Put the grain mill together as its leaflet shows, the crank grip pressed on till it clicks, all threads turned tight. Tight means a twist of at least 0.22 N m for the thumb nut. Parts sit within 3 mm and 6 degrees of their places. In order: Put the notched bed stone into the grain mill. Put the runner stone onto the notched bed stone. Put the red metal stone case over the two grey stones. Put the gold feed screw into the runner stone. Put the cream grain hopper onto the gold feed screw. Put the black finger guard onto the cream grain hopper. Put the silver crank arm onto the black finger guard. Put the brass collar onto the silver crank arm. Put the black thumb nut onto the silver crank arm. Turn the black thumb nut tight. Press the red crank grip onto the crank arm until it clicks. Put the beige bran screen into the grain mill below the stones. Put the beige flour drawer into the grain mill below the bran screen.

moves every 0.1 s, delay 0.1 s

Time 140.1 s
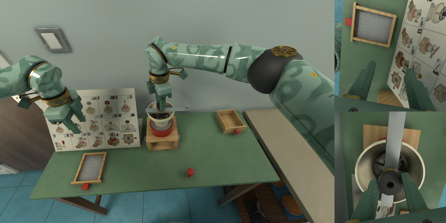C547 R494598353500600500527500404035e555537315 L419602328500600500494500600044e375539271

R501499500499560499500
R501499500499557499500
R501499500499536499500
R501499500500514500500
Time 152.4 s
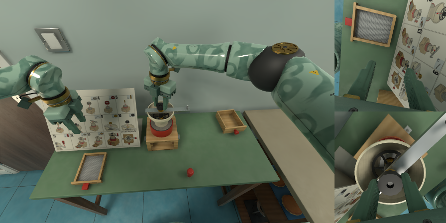C547 R494599353499600500579501439034e555536315 L419602328500600500494500600044e375539271

R501499500499560498500
R501499500499559498500
R501499500499560499500
R501499500499560499500
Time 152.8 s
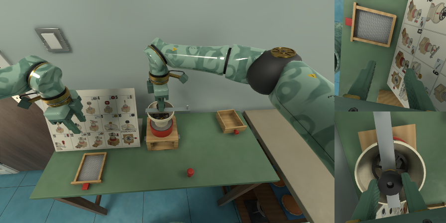C547 R494599353500600500505500400034e555538315 L419603328500600500494500600044e375539271

R501499500499556499500
R501499500499536500500
R501499500499514500500
hold
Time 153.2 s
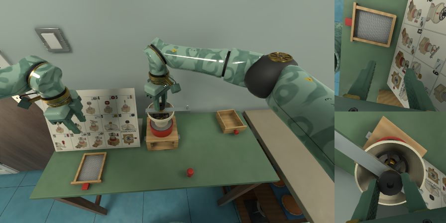C547 R494599353500600500437500422034e555540315 L419603328500600500494500600044e375539271

hold
R501500500500500500500
hold
hold
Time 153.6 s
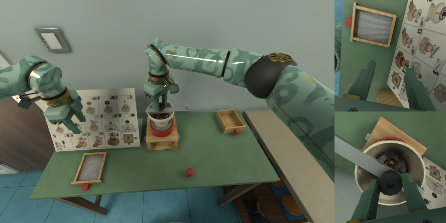C547 R494599353501600500434500424034e555540315 L419603328500600500494500600044e375539271

hold
R501499500500475501512
R501499500500450501500
R500499499499440501500
R499500499500440501500
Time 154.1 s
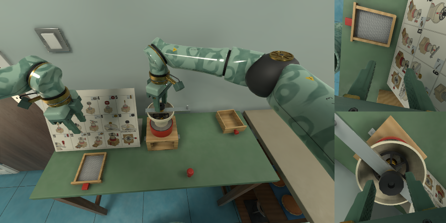C547 R494599353500600500463500407046e555539315 L419603328500600500494500600044e375539271

R499499499500439501500
R500500499500439501500
R500499500500440501500
R500499499500440501500
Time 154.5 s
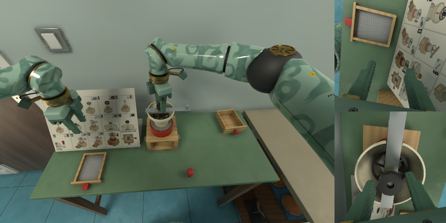C547 R494599353500600499548499412046e555536315 L419603328500600500494500600044e375539271

R500500499500441501500
R500500499501440501500
R501499500501439501500
R501499500500440501500
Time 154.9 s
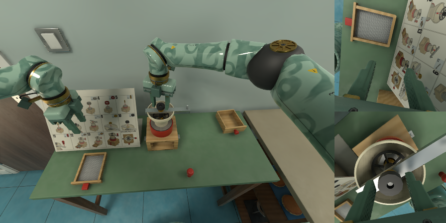C547 R494599353500600499598500480046e554534314 L419603328500600500494500600044e375539271

R501500500500440501500
R500499499500440501500
R500499499500440501500
R500500499500441501500
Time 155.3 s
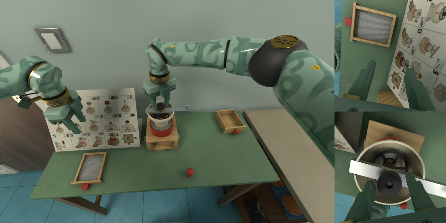C547 R494599353500600500578500562046e554532314 L419603328500600500494500600044e375539271

R500500500500440501500
R500499500500440501500
R500499500500440501500
R500499499500441501500
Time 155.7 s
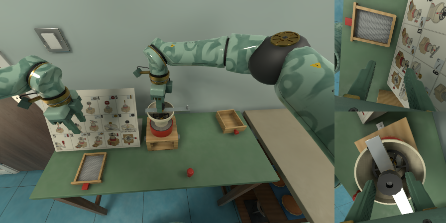C547 R494599353500600500502500600046e553531314 L419603328500600500494500600044e375539271

R500500499500440501500
R500500499500440501500
R500500499500439501500
R500499500500440501500
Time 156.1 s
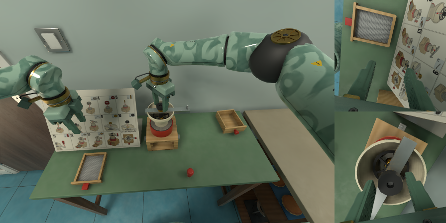C547 R494599353500600500425500566046e553529314 L419603328500600500494500600044e375539271

R501499500500440501500
R501499500500445501500
R500499499500465500500
R500499500500486500500
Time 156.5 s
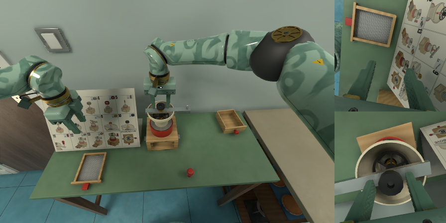C547 R494599353500600500401500488046e553528314 L419603328500600500494500600044e375539271

hold
hold
R500500499500525499480
R500500499500549499500
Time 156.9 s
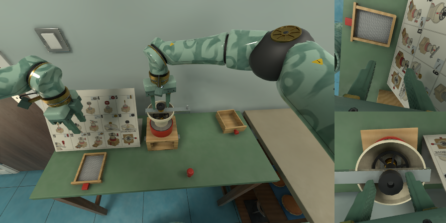C547 R494599353500600499403500475046e552528314 L419603328500600500494500600044e375539271

R500500499500560499500
R501500500500560499500
R501500500500560499500
R501500500500559498500
